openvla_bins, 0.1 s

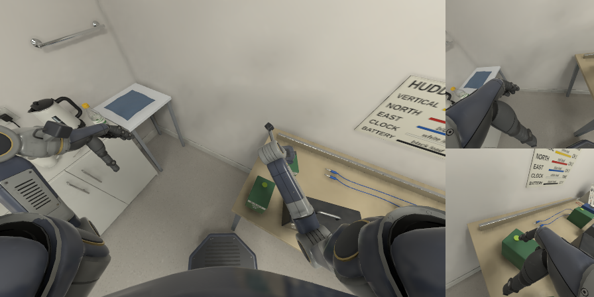R 259 26 706, -5 19 98, 99 -11 8, 96, tips 15 -12 123, 23 101 126, 6 106 125, -10 40 66, -21 39 59. L -307 7 458, 34 54 77, 1 81 -58, 96, tips 15 12 123, 21 -106 124, 4 -106 125, -13 -107 122, -28 -104 102. Base. Camera 766, 0 -58 -81

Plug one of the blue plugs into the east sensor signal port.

132 128 129 123 130 131 255 128 128 128 128 128 128 128 128 128 128 128 128 128 128 128 128 128 128 128 128 128 255 128 128 128 128 128 128 128 128 128 128 128 128 128 128 128 128 128 128
